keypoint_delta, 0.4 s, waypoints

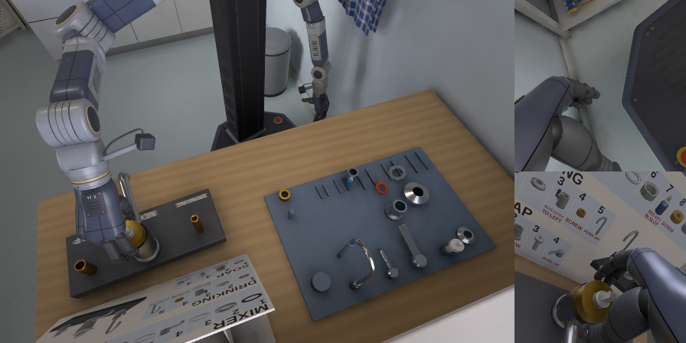R -253 560 185, -1 100 1, 19 1 -98, 59, tips 15 9 125, 24 83 126, 6 84 126, -10 41 65, -21 39 59. L 246 1070 956, -28 87 40, -51 -49 71, 96, tips 15 12 123, 21 -106 124, 4 -106 125, -13 -107 122, -28 -104 102. Base. Camera 1505, 0 86 50, 100 0 0

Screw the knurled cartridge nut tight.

R499500500459501467544500529t500500500i500499500m500499500r500500500l501500499 L500500500500500500500500500 B500500500
